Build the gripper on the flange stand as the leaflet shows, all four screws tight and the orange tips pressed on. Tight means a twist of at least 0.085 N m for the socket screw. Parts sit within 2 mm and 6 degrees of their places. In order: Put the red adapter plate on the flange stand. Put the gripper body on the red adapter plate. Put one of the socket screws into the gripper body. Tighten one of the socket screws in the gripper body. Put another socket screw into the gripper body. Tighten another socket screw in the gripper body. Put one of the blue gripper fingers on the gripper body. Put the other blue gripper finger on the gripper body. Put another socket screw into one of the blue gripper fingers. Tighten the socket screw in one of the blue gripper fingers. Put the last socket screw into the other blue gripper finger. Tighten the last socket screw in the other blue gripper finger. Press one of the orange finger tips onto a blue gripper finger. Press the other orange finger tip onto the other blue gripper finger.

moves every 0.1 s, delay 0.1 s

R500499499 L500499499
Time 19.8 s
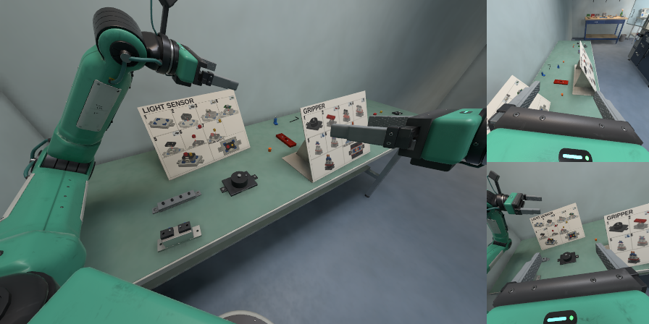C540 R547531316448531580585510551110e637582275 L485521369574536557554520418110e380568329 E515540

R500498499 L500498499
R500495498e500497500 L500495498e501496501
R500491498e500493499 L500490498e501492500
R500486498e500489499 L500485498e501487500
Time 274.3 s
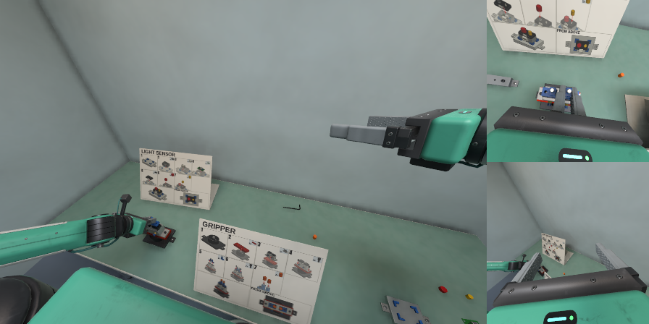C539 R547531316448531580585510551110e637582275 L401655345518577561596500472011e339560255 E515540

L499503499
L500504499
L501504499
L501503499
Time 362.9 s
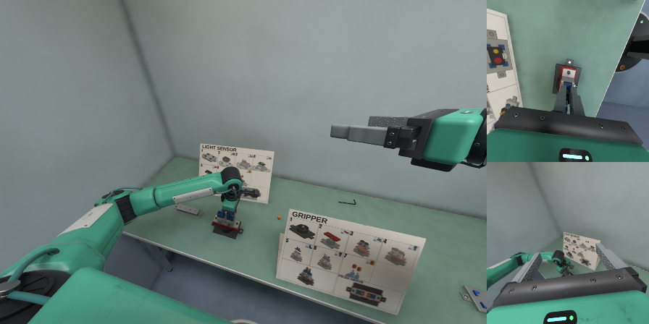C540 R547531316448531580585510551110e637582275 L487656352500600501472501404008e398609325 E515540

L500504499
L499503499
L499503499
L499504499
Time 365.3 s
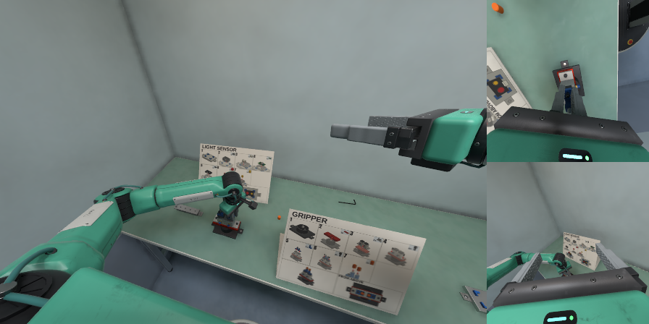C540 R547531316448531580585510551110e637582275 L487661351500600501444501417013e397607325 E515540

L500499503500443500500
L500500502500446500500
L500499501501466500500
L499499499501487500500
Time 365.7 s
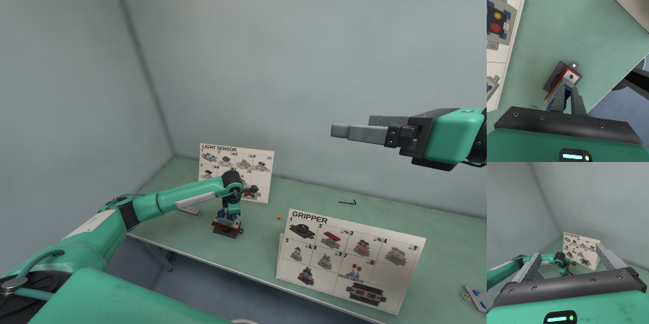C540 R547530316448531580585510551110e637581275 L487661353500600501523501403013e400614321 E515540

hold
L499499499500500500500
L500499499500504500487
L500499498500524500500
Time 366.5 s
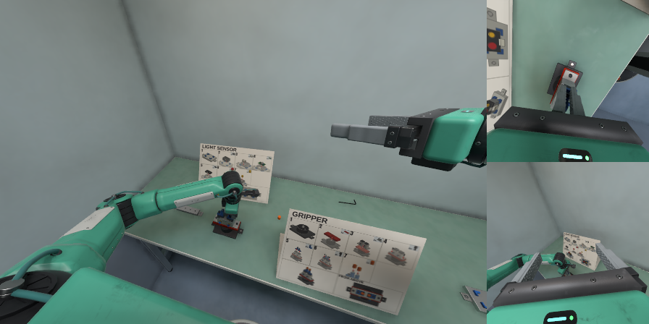C540 R547530316448531580585510551110e637581275 L487661352500600502482502402008e398610323 E515540

L498499497499554501500e498488506
L499499498500535500500
hold
L500499499500502500500
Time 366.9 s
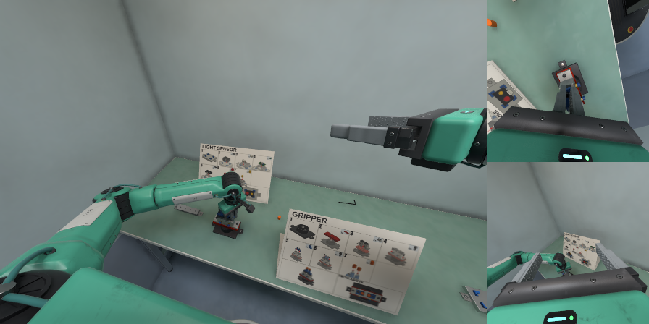C540 R547531316448531580585510551110e637582275 L486661351500600502422501437008e397605326 E515540

hold
L500499500500496500515
L501499501500477500505
L501500502500455499500
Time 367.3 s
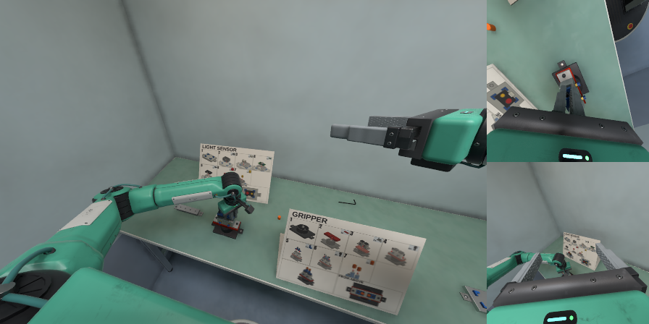C540 R547531316448531580585510551110e637582275 L486661351500600501422501437010e397605326 E515540

L501500502500444499500
L500500502501442500500
L500499502501443500500
L500499502501447500500
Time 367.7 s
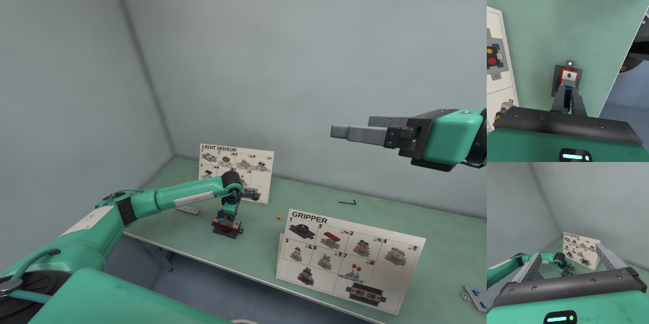C540 R547531316448531580585510551110e637582275 L487661353500600501484501401013e398611323 E515540

L499499501500465500500
hold
hold
hold
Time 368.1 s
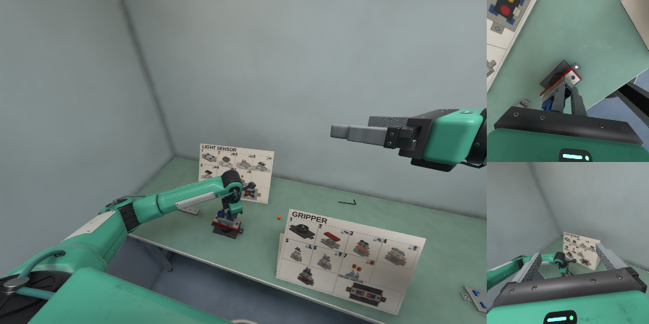C540 R547531316448531580585510551110e637582275 L486661353500600501534501406013e400615321 E515540

L500499498500524500487
L500499496500547500500e497489507
L499499496500557500500
L499499496500558500500
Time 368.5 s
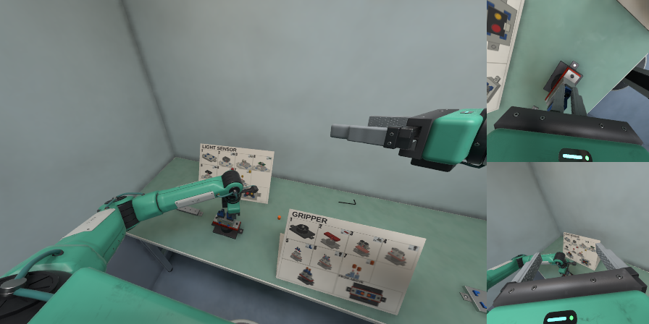C540 R547531316448531580585510551110e637582275 L486661353500600501502501400013e399612322 E515540

L498499496500558500500
L498499496500554500500
L498499497500534501500
L499499499499513501500
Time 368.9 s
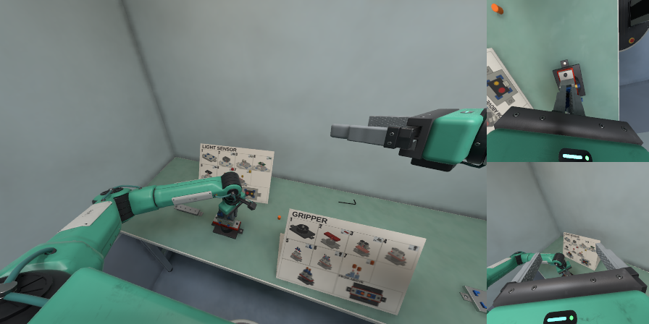C540 R547531316448531580585510551110e637582275 L486661352500600502428501430008e396605326 E515540

L500499499
L500499499500500500500
L500499499501496500514
L501499500500477499505
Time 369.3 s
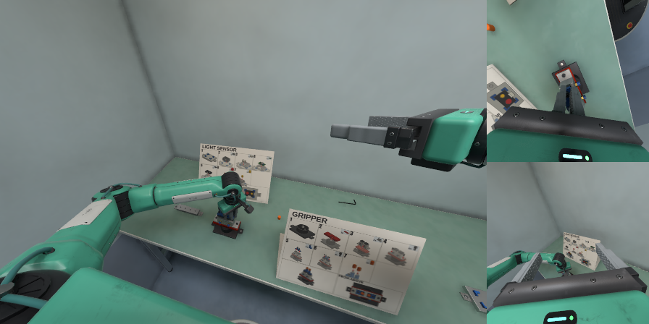C540 R547531316448531580585510551110e637582275 L486661351499600501421500439008e397605326 E515540

L502499501500455499500
L501499502500444500500
L501499502501442500500e507519491
L500499502501442500500
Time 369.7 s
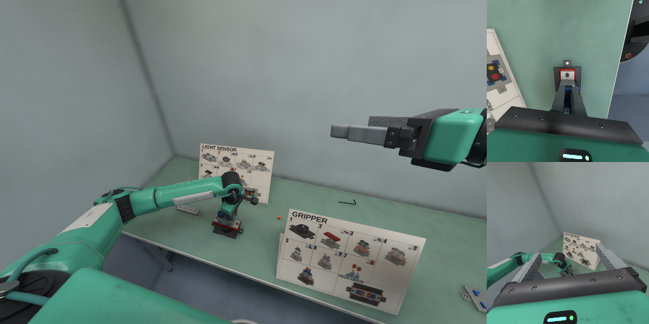C540 R547531316448531580585510551110e637582275 L486661352500600501463501407013e398608324 E515540

L500500502500446500500
L499499501500466500500
L499500499501487500500
L499499499501498500500
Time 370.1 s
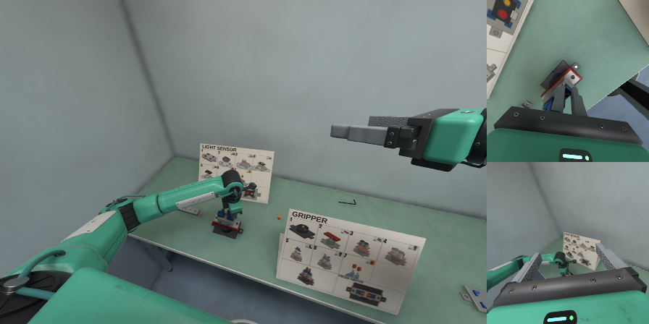C540 R547531316448531580585510551110e637582275 L487661353500600501532501405013e400615321 E515540

hold
L500499499500504500486
L500499498500524500500
L500499496500545500500
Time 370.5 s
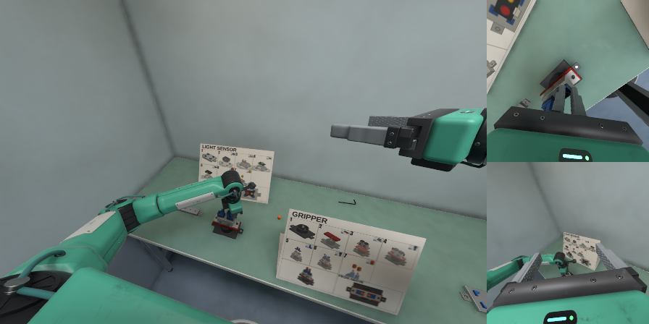C540 R547530316448531580585510551110e637582275 L486661353499600501532502405009e400615321 E515540

L500499495500556500500
L499499495500558501500
L498499496500558501500
L498499497499554500500
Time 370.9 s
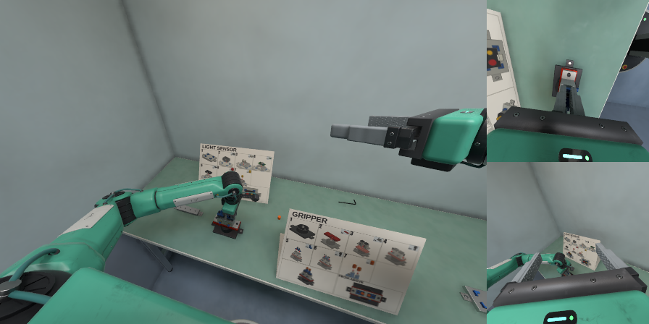C540 R547531316448531580585510551110e637582275 L486661352500600502461502408008e398608324 E515540

L498499498499534500500
L499499499500513500500
hold
hold
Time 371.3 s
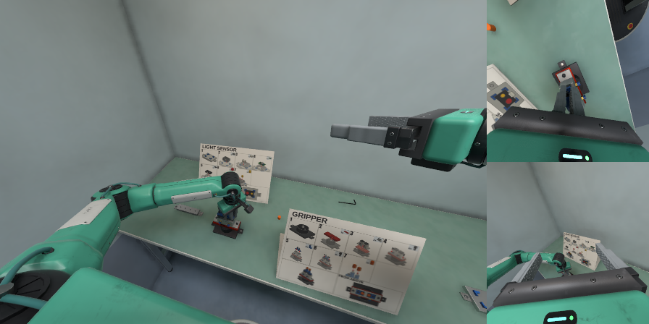C540 R547530316448531580585510551110e637582275 L486661351500600501421501439008e396604326 E515540

L501499500500477500514e504510496
L502499501500453500505
L502499502500443500500
L501499502501443500500
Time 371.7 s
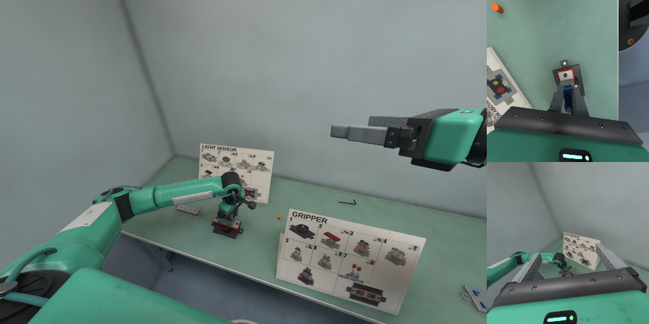C540 R547531316448531580585510551110e637582275 L486661352500600501444501417016e397607325 E515540

L500500502501442500500
L499500502501446499500
L499499501501466500500
L499499500500486500500
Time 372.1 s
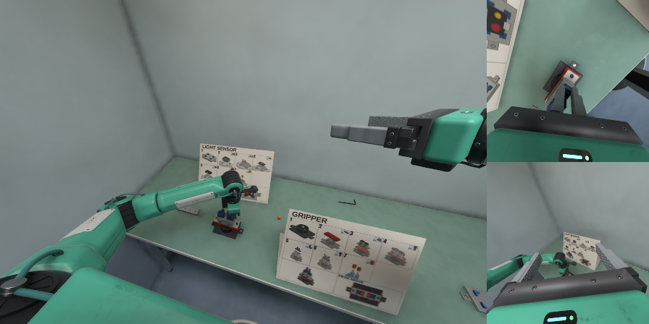C540 R547531316448531580585510551110e637582275 L486661353500600501522501403013e399614322 E515540

hold
hold
L500499497500524500487
L500499496500547500500
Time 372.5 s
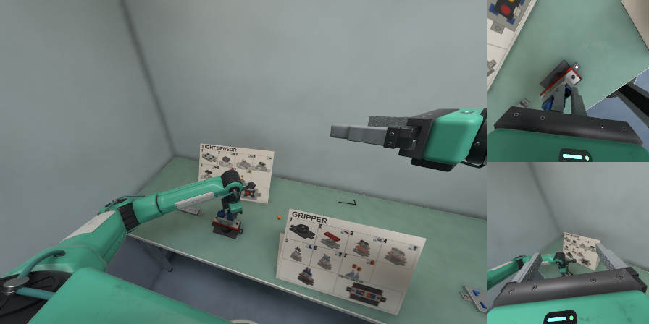C540 R547531316448531580585510551110e637582275 L486661353500600501534501406013e399614321 E515540

L500499496500558500500e497486509
L499499496500558501500
L498499496500558501500
L498499496500554500500
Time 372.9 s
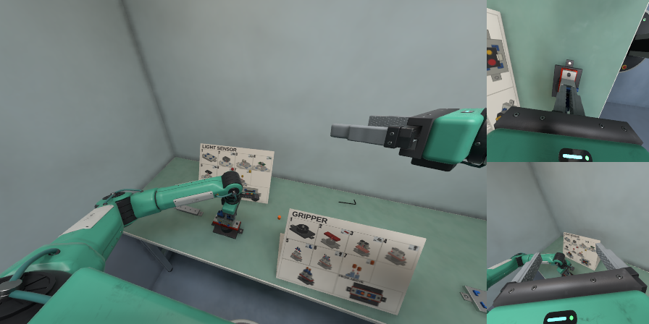C540 R547530316448531580585510551110e637581275 L486661352500600501461501408008e398609324 E515540

L498499497500534500500
L499499498500514500500
hold
hold
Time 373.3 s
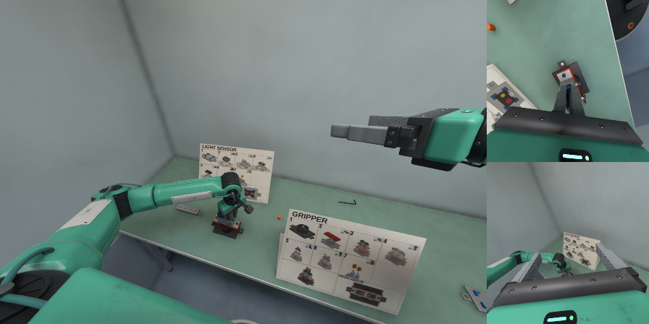C540 R547530316448531580585510551110e637581275 L486661351500600502420501439008e396604326 E515540

L501499500500476500515
L502499501500452500505
L502499502500442499500
L501499503500442499500
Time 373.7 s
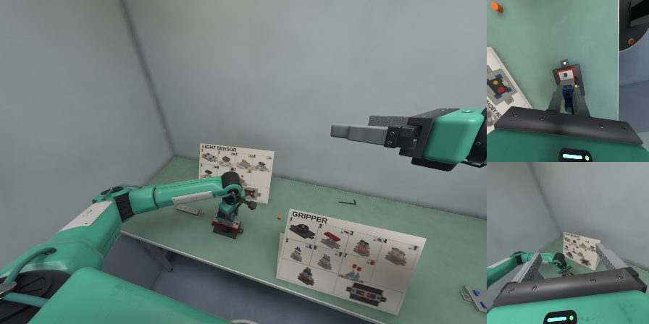C540 R547530316448531580585510551110e637581275 L486661352500600501444501417013e397607325 E515540

L500499503501442500500e507519490
L499499502501446500500
L500499500500465500500
hold
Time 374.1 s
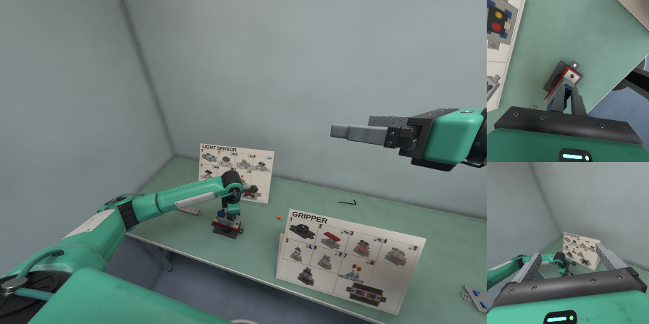C540 R547531316448531580585510551110e637582275 L486661353500600501523501403013e399614321 E515540

hold
hold
L499499498501524500487
L499499497500547500500
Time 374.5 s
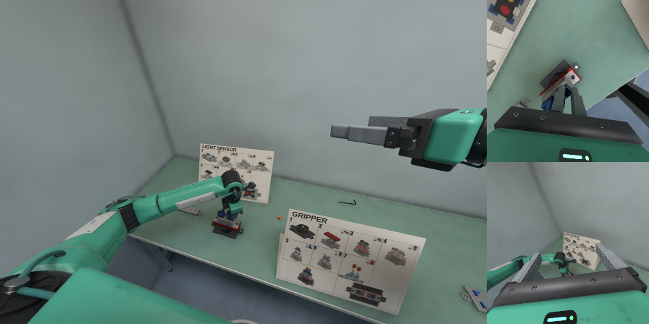C540 R547531316448531580585510551110e637582275 L486661353500600501534501406013e400615321 E515540

L499499496500557500500
L499499496500558500500
L498499496500558501500
L498499496500554501500
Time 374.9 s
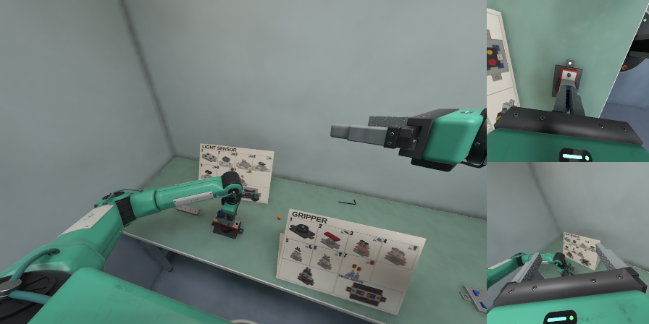C540 R547531316448531580585510551110e637582275 L486661352500600502461502408008e397608324 E515540

L498499498500534501500
L499499499499513500500
hold
L500499499500500500500
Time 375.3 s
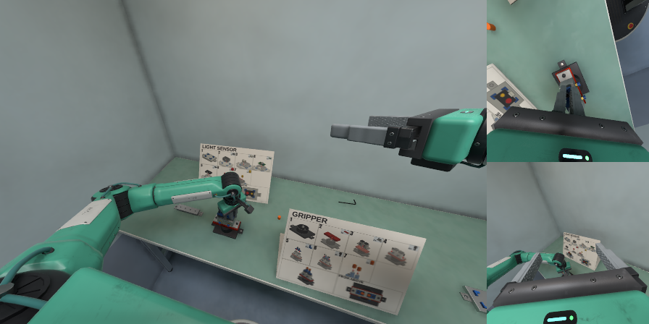C540 R547531316448531580585510551110e637582275 L486661351500600501421501439008e396604326 E515540

L500499499501496500514
L501499500501477500505
L501499502500456500500
L501500502500445499500e507518492
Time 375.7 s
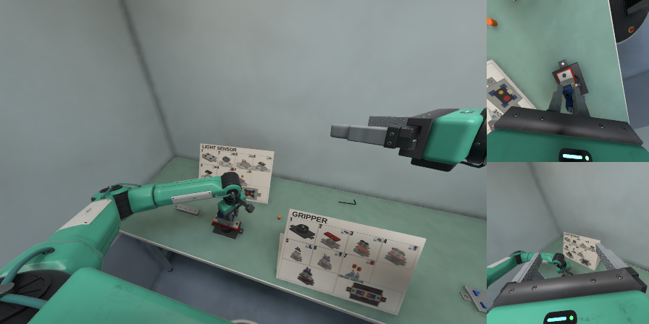C540 R547531316448531580585510551110e637582275 L486661352500600502429501429019e397605326 E515540

L501499502500442499500
L501499502501442500500
L499499502501446500500
L499500501500466500500
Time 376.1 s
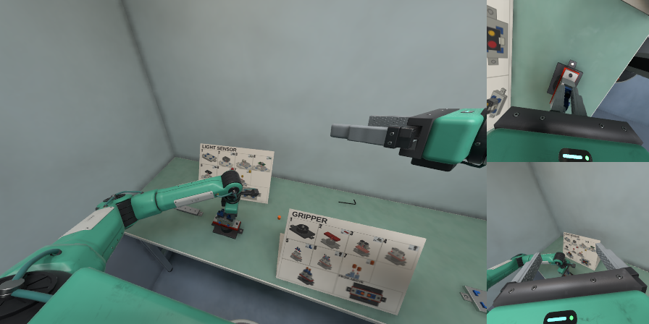C540 R547530316448531580585510551110e637582275 L486661353500600501504501400013e399612323 E515540

L500499500500487500500
L500499499
hold
hold
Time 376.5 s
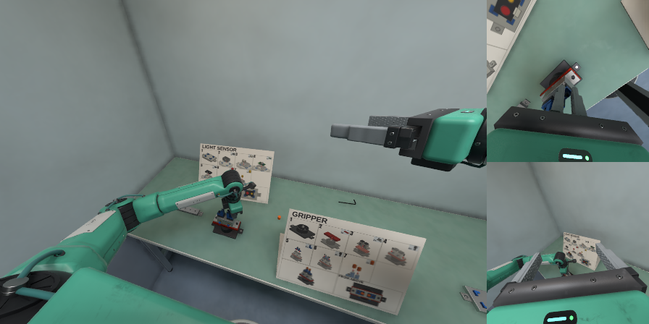C540 R547530316448531580585510551110e637582275 L486661353499600501534501406013e400614321 E515540

hold
L500499498500523500487
L500499496500546500500
L499499496500557500500
L498499496500558500500
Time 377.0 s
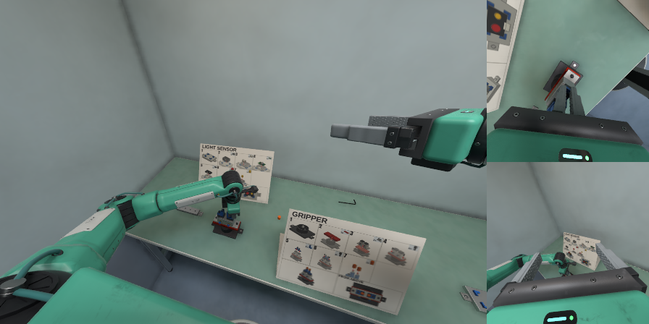C540 R547530316448531580585510551110e637582275 L486661353500600501503501400008e399611323 E515540

L498499496500558501500e497487507
L497499497500554501500
L498499498499534501500
L499499499499513500500
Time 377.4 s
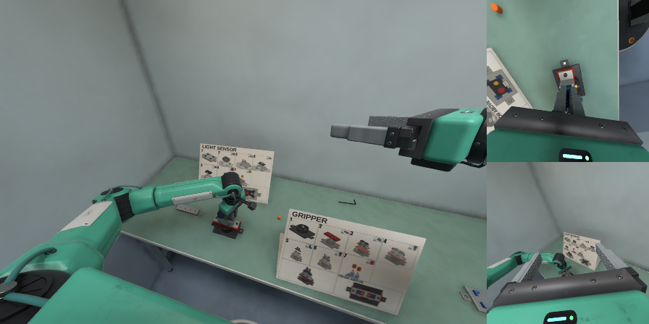C540 R547530316448531580585510551110e637582275 L486661351500600502428501430008e396605326 E515540

L499499500500502500500
hold
L500499500500496500514
L501499500501476500505
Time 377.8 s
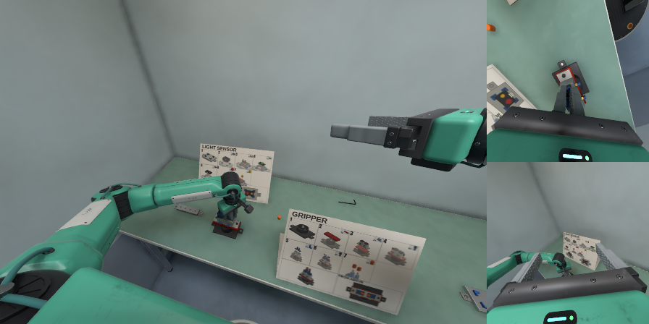C540 R547531316448531580585510551110e637582275 L486661351500600501421501439008e396605326 E515540

L501499501501455500500
L501500501500445500500
L501499502500443499500
L501499502501442499500
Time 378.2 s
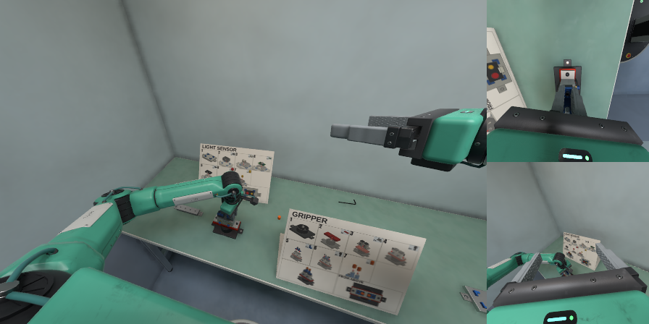C540 R547531316448531580585510551110e637582275 L486661352500600501463501407013e398608324 E515540

L500499502501446500500
L499500501500465500500
hold
hold
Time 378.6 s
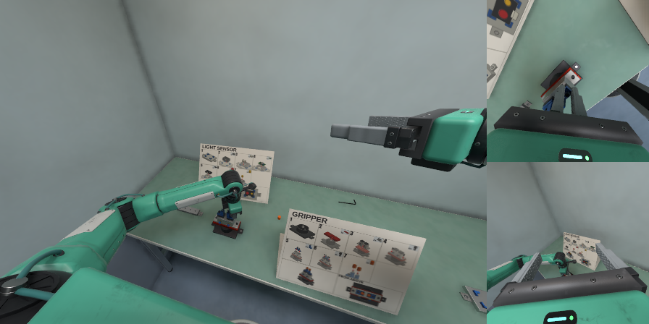C540 R547531316448531580585510551110e637582275 L486661353500600501532501405013e399614321 E515540

hold
L500498498500524500487e500496503
L500499496500547500500
L500499496500557500500
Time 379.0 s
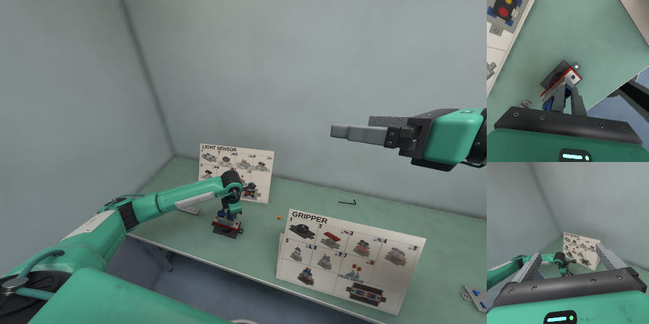C540 R547531316448531580585510551110e637582275 L486661353500600501522501403013e399613322 E515540

L499499496500555501500
L499499497500542501500
L499499498500528500500
L499499498500521500500
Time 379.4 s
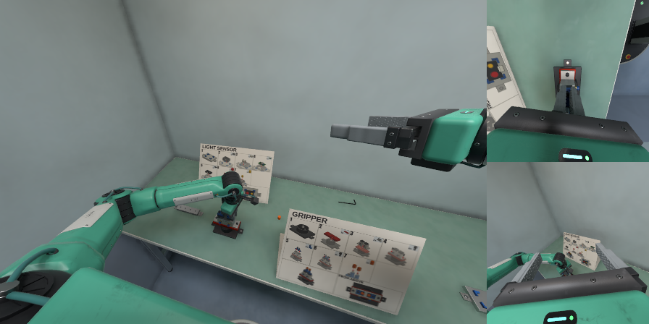C540 R547531316448531580585510551110e637582275 L486661352499600501450501413008e397607325 E515540

L499499498500519500500
L498499498500519500500
L499499498500518500500
L499499499500511500500
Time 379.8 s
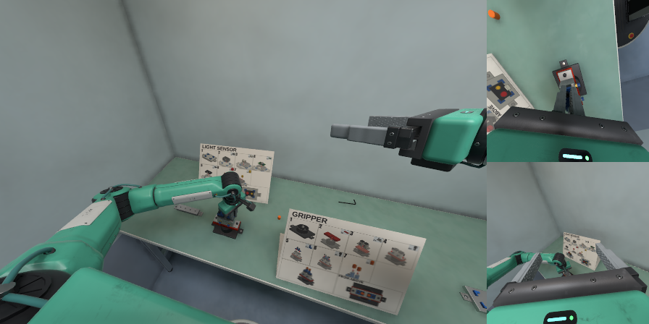C540 R547531316448531580585510551110e637582275 L486661352500600502427501431008e396605326 E515540

L499499499500504500500
hold
hold
L501499500500476500515
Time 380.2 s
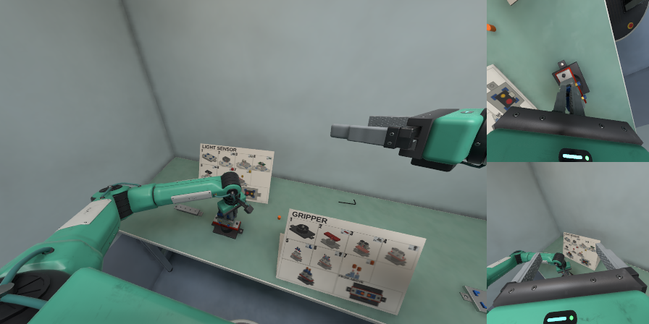C540 R547531316448531580585510551110e637582275 L486661351500600501420501439008e396604326 E515540

L502499501500453500505
L502499502500443500500
L501499502501443500500
L500500502501442500500e506519490
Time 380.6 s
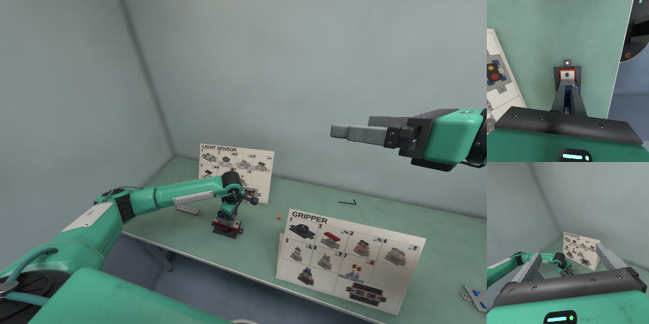C540 R547531316448531580585510551110e637582275 L486661352500600501462501407013e398608325 E515540

L499499502501446499500
L499499501501465499500
hold
L500500499500498500500
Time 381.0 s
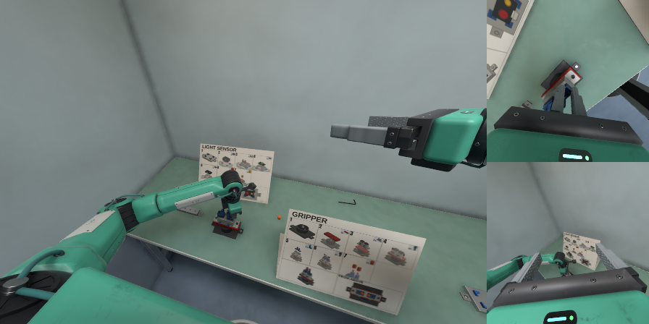C540 R547531316448531580585510551110e637582275 L486661353500600501532501405013e399614321 E515540

hold
L500499499500504500487
L500499498500524501500
L500499497500545501500
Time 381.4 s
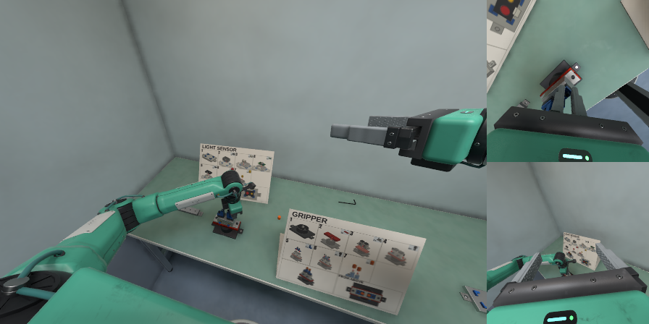C540 R547531316448531580585510551110e637582275 L486661353500600501532501405009e399614321 E515540

L499499496500555500500
L499499496500558500500
L498499496500558501500
L497499497500554501500
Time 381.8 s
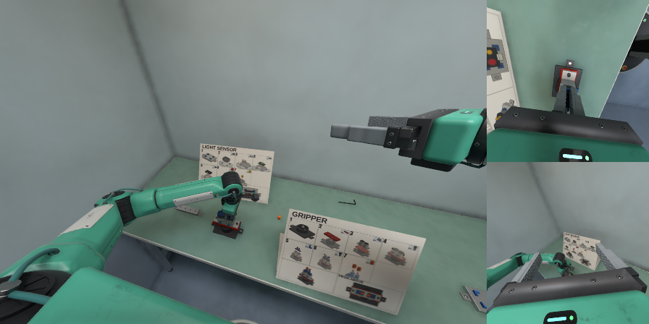C540 R547531316448531580585510551110e637582275 L486661352500600502461501408008e397608325 E515540

L498498498499535500500
hold
L499498499500502500500
hold
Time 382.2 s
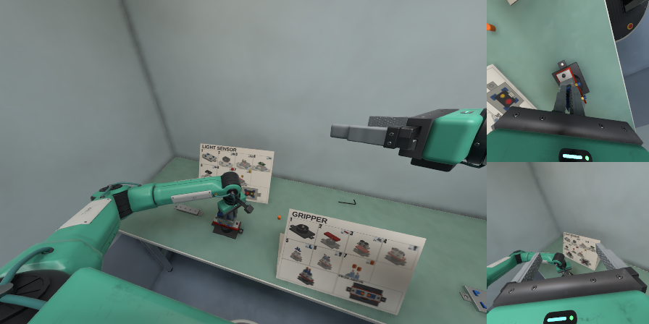C540 R547531316448531580585510551110e637582275 L486661351500600501421501439008e396604327 E515540

L500499499501496500515
L501499500500477500505e505510497
L501499501500455500500
L501499502500444500500
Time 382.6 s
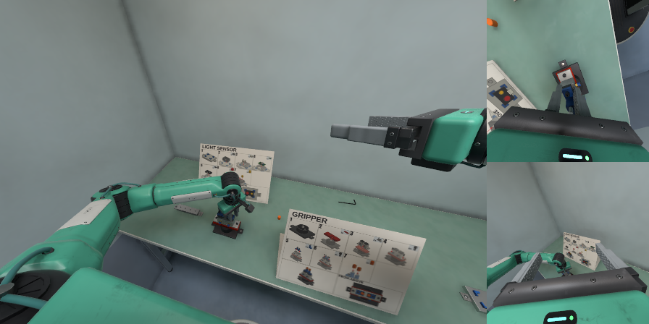C540 R547530316448531580585510551110e637582275 L486661352500600501429501429015e396605326 E515540

L501499502501443500500
L501500502501443500500
L500500502500446500500
L500499501500465500500
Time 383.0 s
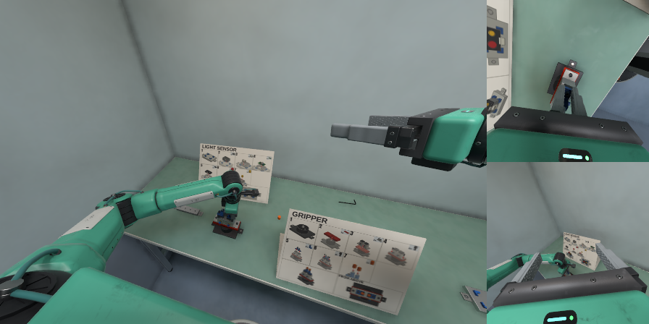C540 R547530316448531580585510551110e637581275 L486661353500600501503501400013e398611323 E515540

hold
L499499499501498500500
hold
hold
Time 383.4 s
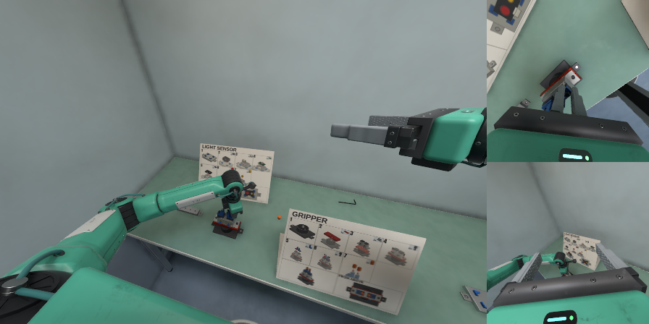C540 R547530316448531580585510551110e637581275 L486661353499600501534501406013e399614322 E515540

L500499498500524500487
L500499496500547500500
L500499496500557500500e497486508
L499499496499558501500e498488507
